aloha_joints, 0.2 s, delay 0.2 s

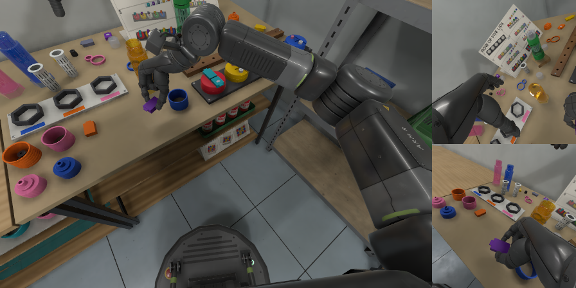R joints 90 16 -73 87 87 -60 26, 505 116 883, -31 28 -91, 65 76 1, 14, tips 16 26 124, 15 65 126, 7 44 64, -10 42 57, -21 41 52. L joints 106 36 -53 84 63 -103 36, 604 227 1078, 0 0 -100, -100 0 0, 96, tips 15 12 123, 21 -106 124, 4 -106 125, -13 -107 122, -28 -104 102. Torso joints 169. Base. Camera 160 -7 1232, 50 -7 -86, -10 -99 2
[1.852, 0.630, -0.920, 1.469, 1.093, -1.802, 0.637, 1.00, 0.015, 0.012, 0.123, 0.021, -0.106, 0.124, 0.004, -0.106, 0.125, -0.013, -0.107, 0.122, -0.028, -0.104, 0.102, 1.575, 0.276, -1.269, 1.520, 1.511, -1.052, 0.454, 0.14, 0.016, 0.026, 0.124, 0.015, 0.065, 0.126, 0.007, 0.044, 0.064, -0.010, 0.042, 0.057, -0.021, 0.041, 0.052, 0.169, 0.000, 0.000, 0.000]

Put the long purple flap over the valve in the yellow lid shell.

[1.850, 0.631, -0.920, 1.469, 1.093, -1.800, 0.636, 1.00, 0.015, 0.012, 0.123, 0.021, -0.106, 0.124, 0.004, -0.106, 0.125, -0.013, -0.107, 0.122, -0.028, -0.104, 0.102, 1.592, 0.460, -1.313, 1.726, 1.194, -1.047, 1.012, 0.00, 0.017, 0.039, 0.121, 0.017, 0.051, 0.122, 0.007, 0.045, 0.063, -0.011, 0.043, 0.056, -0.022, 0.042, 0.052, 0.170, 0.000, 0.000, 0.000]
